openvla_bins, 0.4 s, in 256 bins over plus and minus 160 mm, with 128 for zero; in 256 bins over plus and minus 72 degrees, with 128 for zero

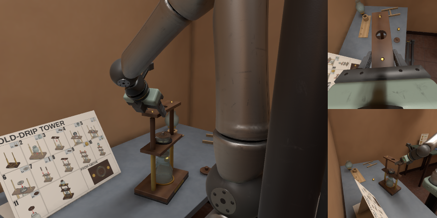R -33 10 810, 32 48 81, 89 12 -43, 60. Base. Camera 550, 0 -96 -27

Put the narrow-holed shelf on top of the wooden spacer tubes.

127 130 128 128 128 128 108 128 128 128
